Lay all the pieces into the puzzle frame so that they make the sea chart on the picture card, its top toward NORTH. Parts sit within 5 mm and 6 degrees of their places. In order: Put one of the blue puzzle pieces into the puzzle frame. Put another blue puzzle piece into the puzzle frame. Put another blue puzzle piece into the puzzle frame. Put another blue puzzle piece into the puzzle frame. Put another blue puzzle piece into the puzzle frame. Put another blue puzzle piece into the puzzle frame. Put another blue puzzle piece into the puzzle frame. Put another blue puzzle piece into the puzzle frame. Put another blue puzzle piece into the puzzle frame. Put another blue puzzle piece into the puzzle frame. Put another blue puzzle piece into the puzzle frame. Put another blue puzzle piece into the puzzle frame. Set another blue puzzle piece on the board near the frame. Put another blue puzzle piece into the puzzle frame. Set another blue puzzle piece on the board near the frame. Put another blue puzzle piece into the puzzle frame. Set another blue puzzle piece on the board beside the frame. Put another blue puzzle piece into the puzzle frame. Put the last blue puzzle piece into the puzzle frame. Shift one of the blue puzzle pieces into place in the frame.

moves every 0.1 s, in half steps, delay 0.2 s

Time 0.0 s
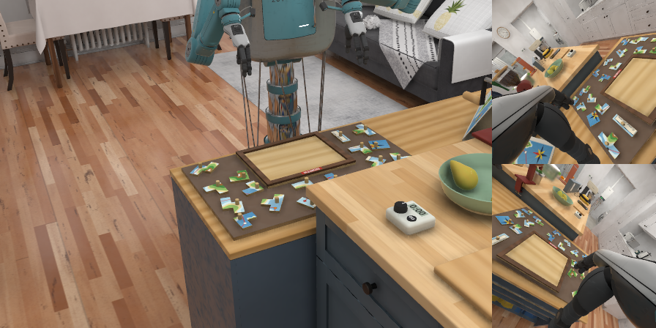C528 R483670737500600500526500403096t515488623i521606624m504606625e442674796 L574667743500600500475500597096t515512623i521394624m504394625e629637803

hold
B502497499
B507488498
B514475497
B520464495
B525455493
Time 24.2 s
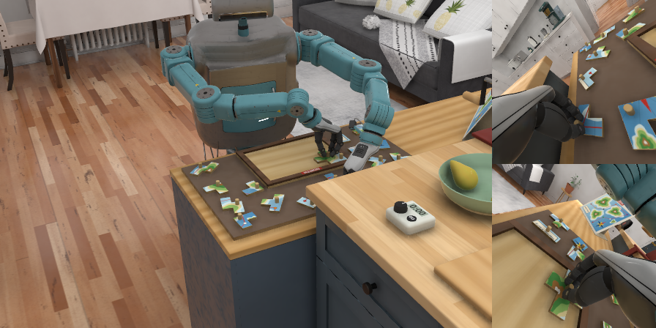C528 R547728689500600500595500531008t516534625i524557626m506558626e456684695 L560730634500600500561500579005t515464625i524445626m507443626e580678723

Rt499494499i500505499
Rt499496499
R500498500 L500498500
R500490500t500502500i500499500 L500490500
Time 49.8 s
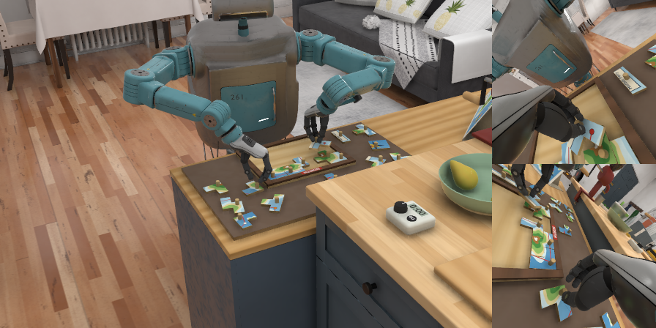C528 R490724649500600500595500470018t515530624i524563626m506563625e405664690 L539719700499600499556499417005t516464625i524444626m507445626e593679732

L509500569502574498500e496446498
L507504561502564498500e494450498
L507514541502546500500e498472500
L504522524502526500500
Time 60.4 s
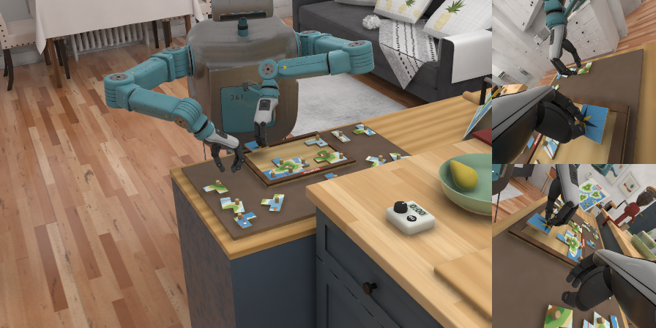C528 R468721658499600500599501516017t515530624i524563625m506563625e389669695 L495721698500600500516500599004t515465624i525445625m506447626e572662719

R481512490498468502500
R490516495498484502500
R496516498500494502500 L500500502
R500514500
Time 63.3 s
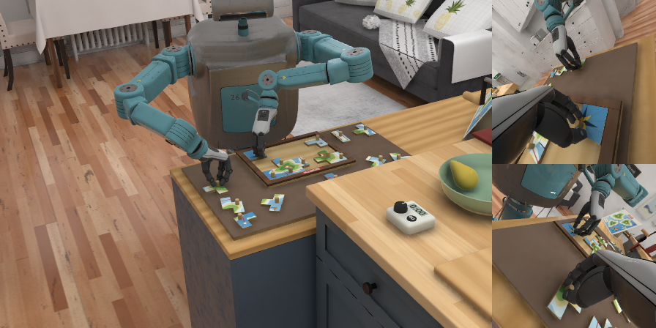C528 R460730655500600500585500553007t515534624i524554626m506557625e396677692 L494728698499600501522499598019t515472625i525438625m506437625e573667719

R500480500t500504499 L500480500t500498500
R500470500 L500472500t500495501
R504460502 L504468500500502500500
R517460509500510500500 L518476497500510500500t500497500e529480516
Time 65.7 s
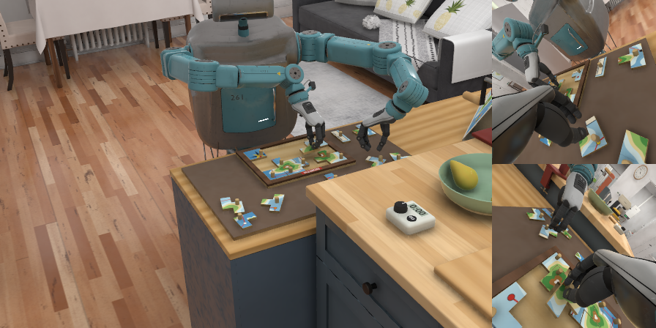C528 R537722693499600500550501414005t515536624i524555625m507556625e454661694 L583721682498600499592501461018t515470624i524437625m506437625e600671739

R500506500500500498500e496518496 L504512498
Re498508498
hold
hold
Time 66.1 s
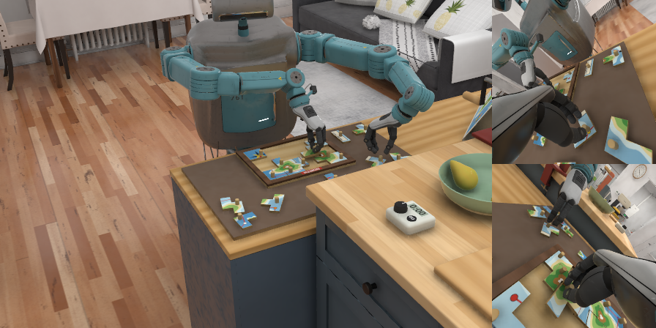C528 R537724693500600500550500413005t515536624i524555625m507556625e455666694 L587724682499600500588501453018t515470624i524437625m506437625e596672735

hold
hold
R500500502498494504500e500510500
R500500504495488508500e502520500
R500502504497488508500e502524500
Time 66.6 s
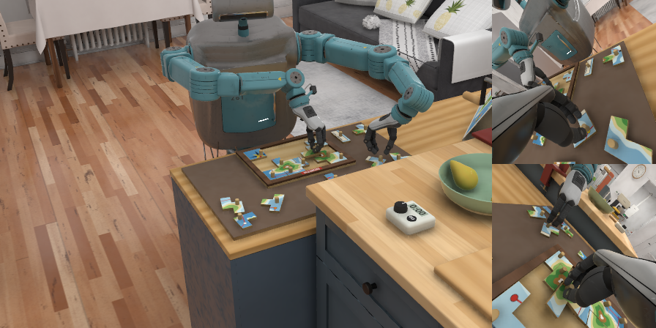C528 R537725693500600500550500413005t515536624i524555625m507556625e454666694 L587724682500600500588500453018t515470624i524437625m506437625e596672735

R500506504498492504500
R500506502e500520500
R500506500e500522500
R498504498
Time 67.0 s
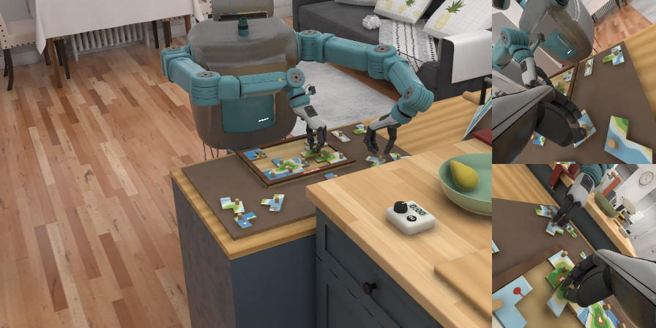C528 R537725694496600498556500417005t515536624i524555625m507556625e455670693 L587724682500600500588500453018t515470624i524437625m506437625e596671735

R498504500
R500502502
R504502502
R502502500
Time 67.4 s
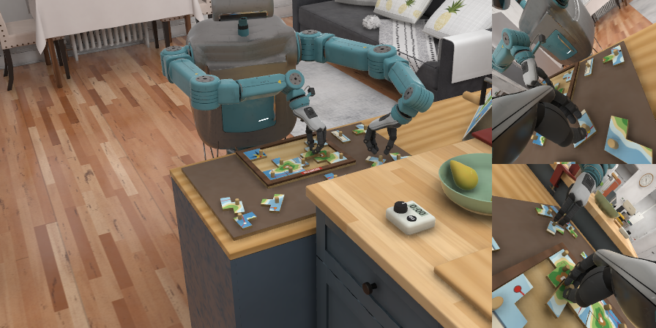C528 R537726694496600497556500417005t515536624i524555625m507556625e454673693 L587724682500600500588500453018t515470624i524437625m506437625e596671735

R500504498
R500504496
R502504496t501504499i499499500 L500502500
R502504496 L502514500
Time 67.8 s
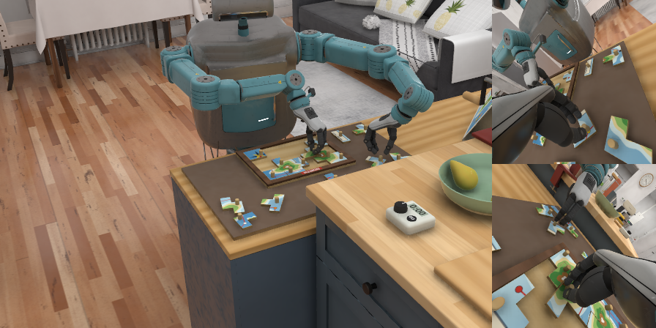C528 R537726694496600497556500417005t515536624i524555625m507556625e454674693 L587724682500600500588500453018t515470624i524437625m506437625e596671735

R500504498 L504524500498500500500
R500504498 L502526500
R500504500t500503499m500498499e500516500 L500522500t500498500i500503500m500503500
R500504500t500501500i500499500m500499500 L500514500t500495500i500505500m500505500
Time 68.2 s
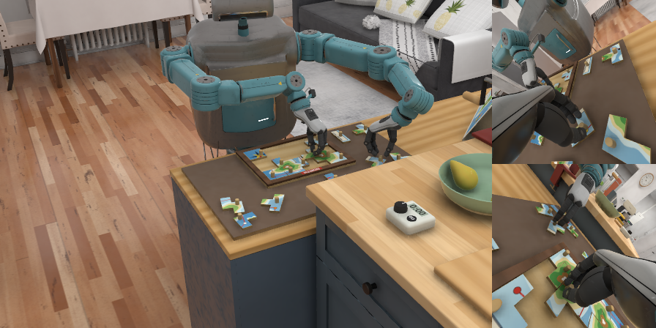C528 R537727693496600497556500417005t516536624i524555625m507556625e454674694 L587726682500600500588500453018t515470624i524437625m506437625e596673735

Rt500499500i500501500m500501500 Li500505500m500505500
Rt500498500i500502500m500502500 Lt500495500i500505500m500505500
Rt500498500i500503500m500503500 Lt500496500i500505500m500505500
Rt500497500i500503500m500503500 Lt499496500i500505500m500505500
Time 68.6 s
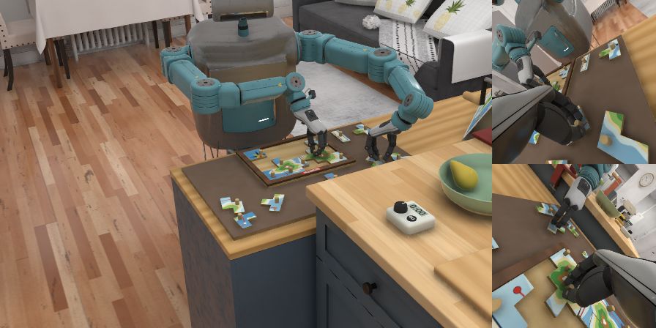C528 R537728693496600497556500417006t516535625i524555626m507556626e454676694 L588730682500600500588500453010t516466624i524441625m506441625e596674735

Rt500494500i500507500m500505500 Lt499500500i500503500m500501500
Ri500508500 Lt500496498i500502499m500502498
Rt499495500i500507500
Rt499496500i500505500 Li500500499
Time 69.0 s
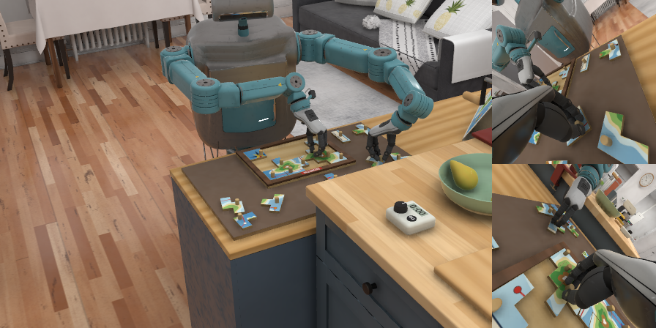C528 R537728693496600497556500417010t516533624i524558625m507560625e454676693 L587729682500600500588500453005t515465625i524445626m506444626e596674735

R500498500 L500498500
R500490500t499498500 L500490500
R500480500t500501500i500499500 L500480498
R500472500t500503500i500497500 L500470500
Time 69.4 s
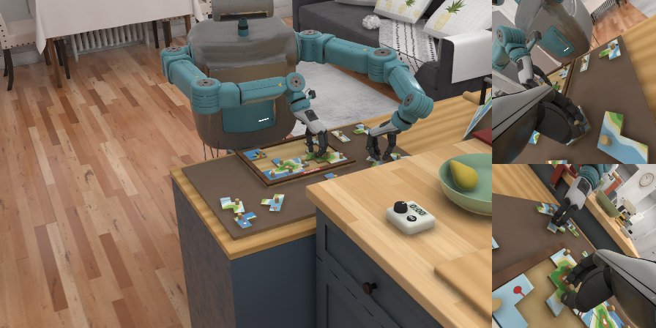C528 R537728693496600497556500417022t515527624i523566625m507563625e454676693 L588730682500600500588500453005t515464624i524444625m507444625e596674735

R498468498 L496460500500502500500
R489464485500496500500 L485458507500506500500
R474466468502492500500t500501500 L467464513500510500500i499502499
R453472438502484498500 L440478525500518500500e517484519
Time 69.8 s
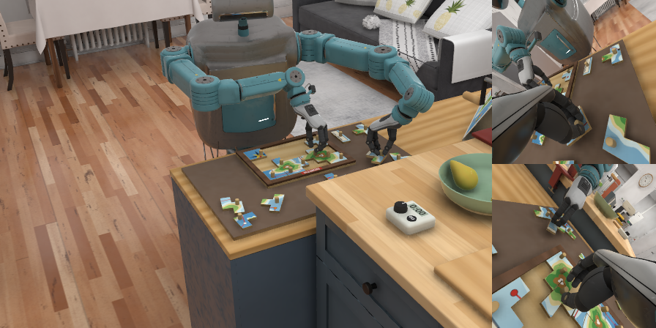C528 R537723693496600497556500417020t515529624i523564625m507563625e454674693 L587724682500600499588500453005t516464624i524444625m507444625e596672735

R435482413502478498500 L415490537502526500500e515488517
R426490400502476496500 L400496542502532500500e507494509
R426498400502476496500 L400500544502532500500e502498502
R431500406502478498500 L400500544500532502500e494498494
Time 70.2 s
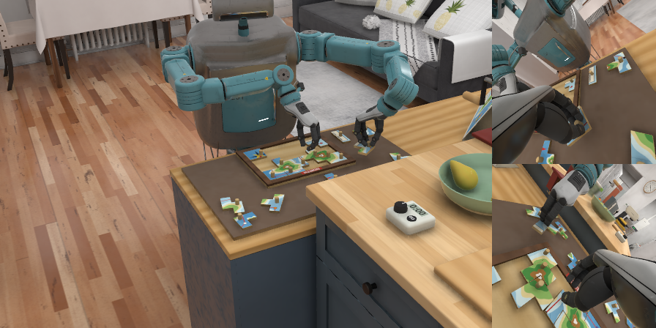C528 R530717684497600498563500422019t515530624i523564625m507563625e441672689 L578719686500600499583499444005t515464624i524445625m507444625e599668739

R440500419502480498500 L400500544500532502500e487498485
R458500443502486498500 L398500542502532502500e480496478
R475502466500492498500 L400502542502530502500
R489500485500496500500 L409500539502528502500
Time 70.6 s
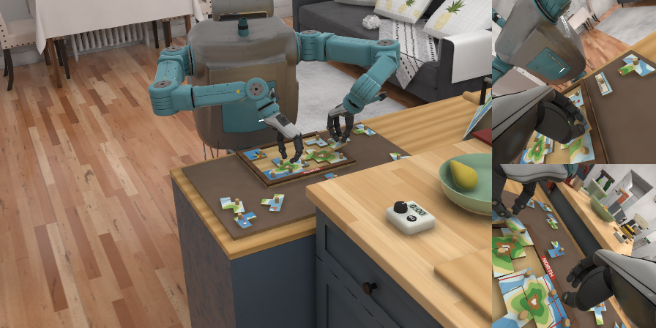C528 R514716662499600499576500435019t515530624i523564625m507563625e423673687 L555718696501600499566499424005t515464624i524445625m507444625e599668738

L419502534500526502500
L444512524500518502500
L467524515502510500500
L487528507502504500500
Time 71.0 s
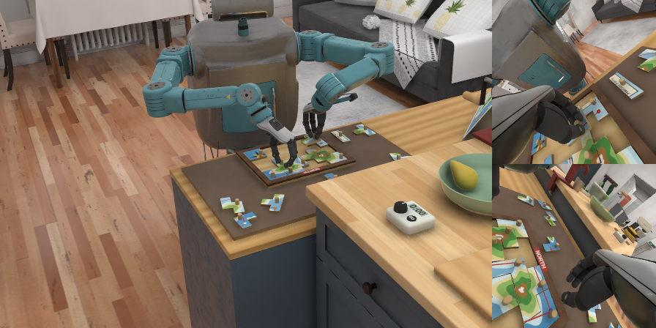C528 R510717658500600500579500438019t515530624i523564625m507563625e420674687 L536718704500600499548499413005t515464624i524445625m507444625e592668731

L496526502500502502500
L500516500
hold
hold
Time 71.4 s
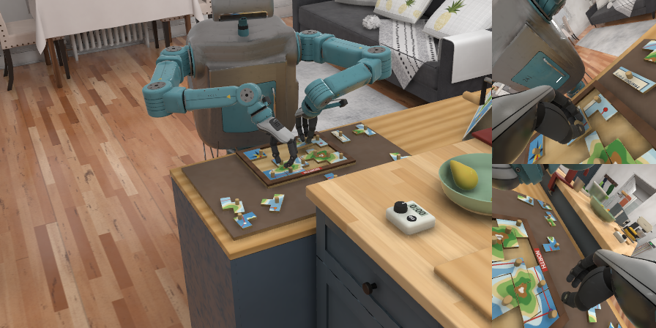C528 R510717658500600500579500438019t515530624i523564625m507563625e420674687 L532724706500600500544500410005t515464624i524445625m507444625e590671729

hold
Lt501497499
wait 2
L496500502500500502500
L492500501500498506500e504496502
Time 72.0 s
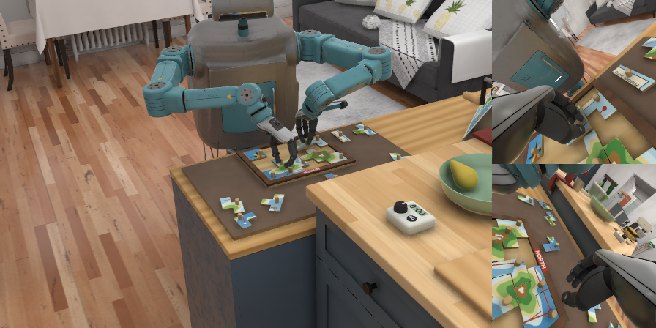C528 R510717658500600500579500438019t515530624i523564625m507563625e420674687 L532724706500600500544500410005t516464624i524445625m507444625e590671730

L494504502500498506500
L496506502500500504500
L498508502
L498508500
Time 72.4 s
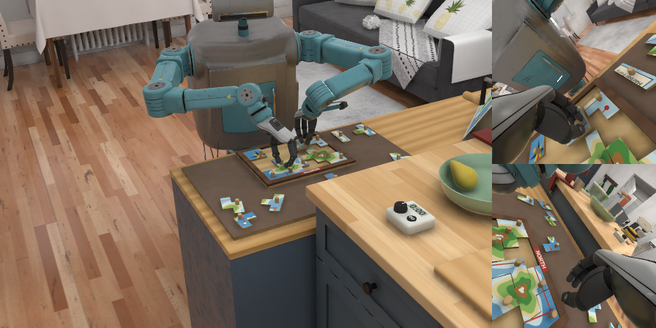C528 R510717658500600500579500438019t515530624i523564625m507563625e420674687 L530724707497600500545501411005t516464624i524444625m507444625e591671730

L500508500
L500508500
L504508500
L506508498
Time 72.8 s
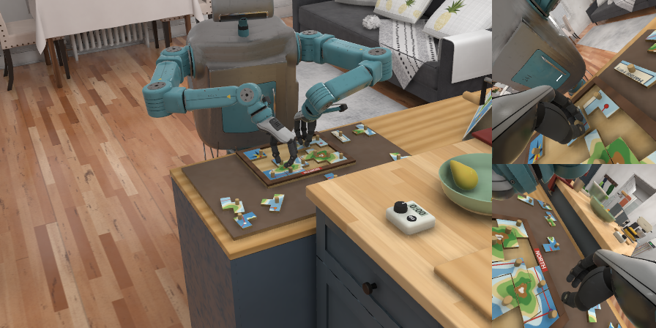C528 R510716658500600500579500438019t515530624i523564625m507563625e420674687 L530726707496600500545501411005t516464624i524444625m507444625e591672730

L506506498
L504504498t500497500i500501500
Lt500499500m500501500
L502502500t500501500i500499500m500499500
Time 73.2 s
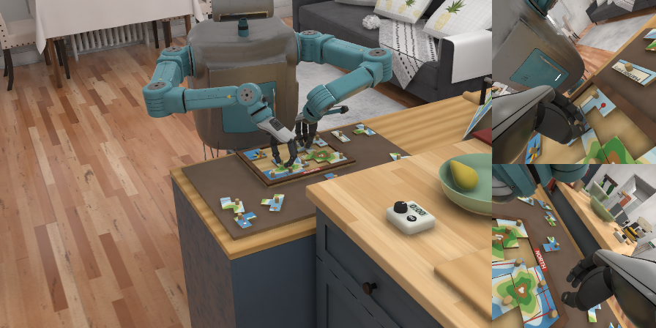C528 R510717658500600500579500438019t515530624i523564625m507563625e420674687 L531728707496600500545501411005t516464624i524444625m507444625e591673730

Lt500502500m500498500
L500502500t500502500i500498500m500498500
Lt500503500i500497500m500497500
Lt500504500i500496500m500497500
Lt500504500m500497500
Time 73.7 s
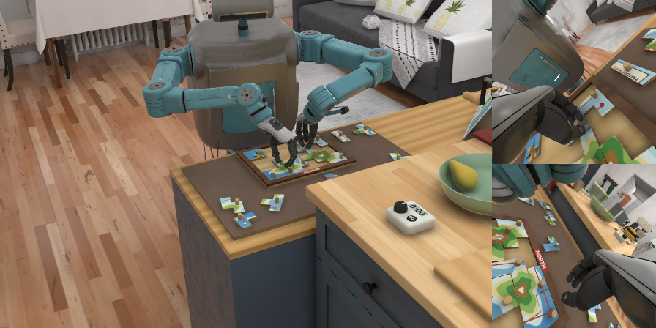C528 R510717658500600500579500438019t515530624i523564625m507563625e420674687 L531728706496600500545501411008t516466624i524443625m507442625e591673730

Lt500504500
hold
L500498500
L500490500
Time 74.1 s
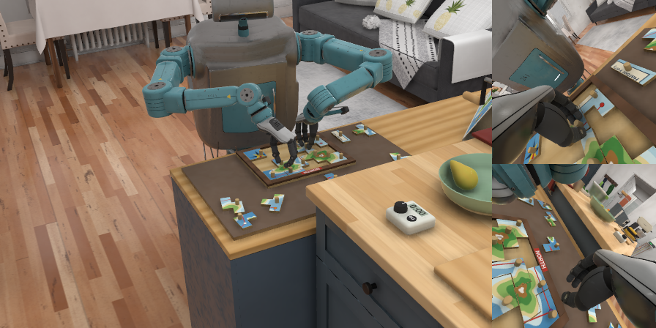C528 R510717658500600500579500438019t515530624i523564625m507563625e420674687 L531728706496600500545501411015t516469624i524439625m507439625e591673730

L502480502t500499500i500499500m500498500
L513472509500506500500t500498500i500498500
L528468520500516500500
L553476538500530498500e526482526
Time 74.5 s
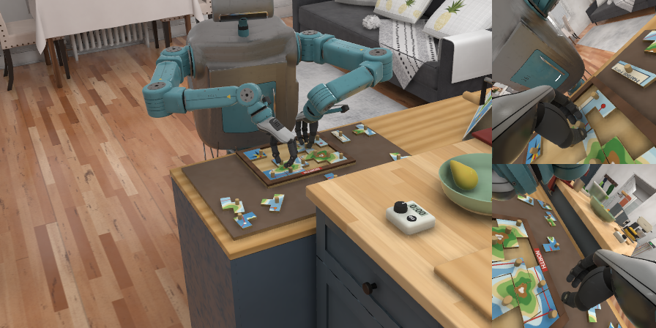C528 R510717658500600500579500438019t515530624i523564625m507563625e420674687 L531726707496600500545501410017t516471624i524439625m507438625e592672730

L572488554500542496500t499500500e537486539
L583496563500548496500e539492545
L585500563500550496500e542494551
L580500558500546496500e534482549
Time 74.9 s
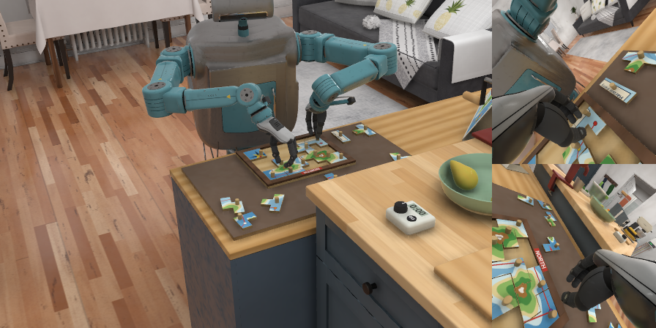C528 R510716658500600500579500438019t515530624i523564625m507563625e420674687 L541721714497600500526501404017t516469624i524437625m507437625e597669736

L570502550500540496500e530476547
L549504536500528496500e521478536
L528510522500518498500e509486519
L511512509
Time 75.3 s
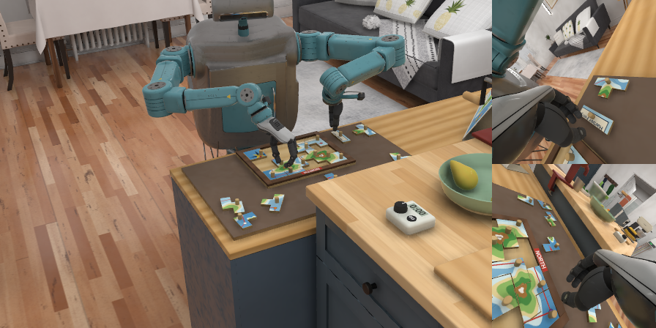C528 R510716658500600500579500438019t515530624i523564625m507563625e420674687 L558721726499600500494499400017t515469624i524437625m507437625e605666747

L504512502
hold
hold
L500500500
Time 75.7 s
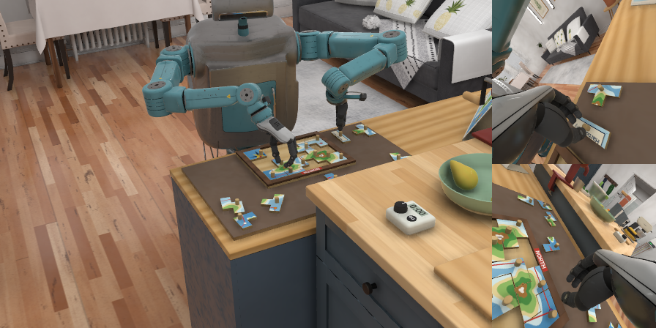C528 R510717658500600500579500438019t515530624i523564625m507563625e420674687 L562723729500600500486500401017t515469624i524437625m507437625e607664749

hold
hold
L500516500
L500530500
L500532500
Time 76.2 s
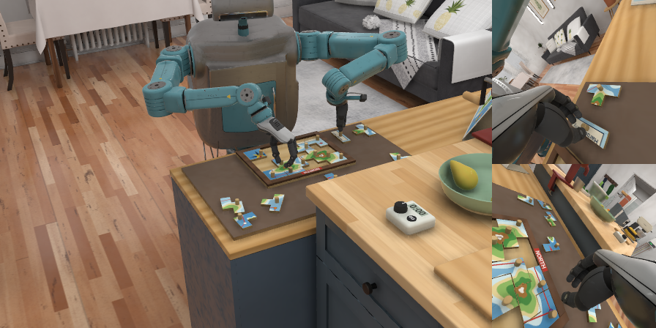C528 R510717658500600500579500438019t515530624i523564625m507563625e420674687 L562724729500600500486500401017t515469624i524437625m507437625e607665749

L500522500t500499500i500502500m500503500
L500512502t500496500i500504500m500505500
Lm500505500
Li500504500m500505500
